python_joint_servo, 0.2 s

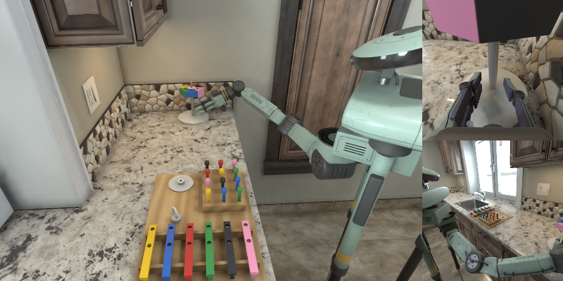R joints 53 79 -56 51 115 -68 -59, 960 -200 59, 65 66 -37, 71 -70 0, 45. Torso joints 601. Base. Camera 146 832 654, 49 -70 -52, -82 -57 -2
arm.servo_j([0.927, 1.379, -0.970, 0.888, 2.002, -1.188, -1.022])
arm.gripper.move(0.045)
torso.move(0.601)
base.move(0.000, 0.000, 0.000)

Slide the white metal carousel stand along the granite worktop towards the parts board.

arm.servo_j([0.860, 1.398, -0.963, 0.826, 1.988, -1.167, -1.025])
